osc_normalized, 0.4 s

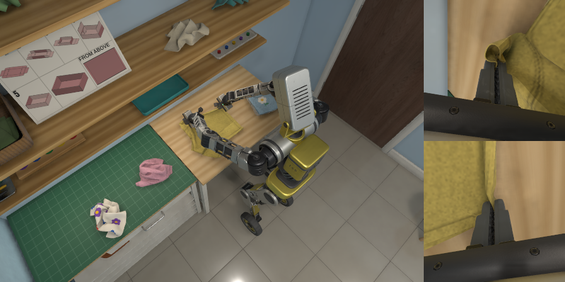R 633 -53 786, 45 9 -89, 89 0 45, 3. L 703 201 794, 67 9 -74, -74 0 -67, 3. Base. Camera -242 702 2303, 40 -31 -86, -64 -77 -3

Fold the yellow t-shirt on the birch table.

[0.000, 0.000, 0.000, 0.000, 0.000, 0.000, 1.00, -0.003, 0.003, 0.028, -0.006, 0.006, 0.000, 0.35, 0.000, 0.000, 0.000]
